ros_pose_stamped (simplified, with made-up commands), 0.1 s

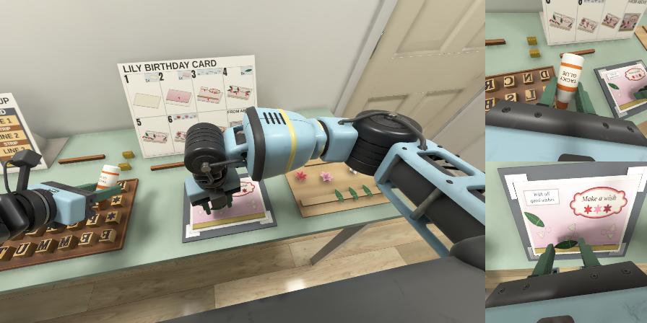R 430 8 45, 0 -1 -100, 18 -98 1, 45. L 488 261 109, 67 -32 -66, -43 -90 0, 33. Base. Head -10 49. Camera 199 -14 478, 64 -12 -76, -18 -98 0
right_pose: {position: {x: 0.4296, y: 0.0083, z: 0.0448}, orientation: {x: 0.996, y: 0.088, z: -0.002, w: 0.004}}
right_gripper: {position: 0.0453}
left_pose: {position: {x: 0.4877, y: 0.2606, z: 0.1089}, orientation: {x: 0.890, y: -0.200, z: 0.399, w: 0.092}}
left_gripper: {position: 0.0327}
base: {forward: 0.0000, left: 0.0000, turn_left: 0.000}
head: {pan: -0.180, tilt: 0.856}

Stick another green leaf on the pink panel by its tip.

right_pose: {position: {x: 0.4317, y: 0.0533, z: 0.0345}, orientation: {x: 0.974, y: 0.227, z: -0.001, w: 0.003}}
right_gripper: {position: 0.0428}
left_pose: {position: {x: 0.4877, y: 0.2607, z: 0.1095}, orientation: {x: 0.890, y: -0.200, z: 0.400, w: 0.093}}
left_gripper: {position: 0.0234}
base: {forward: 0.0001, left: -0.0001, turn_left: 0.000}
head: {pan: -0.178, tilt: 0.857}
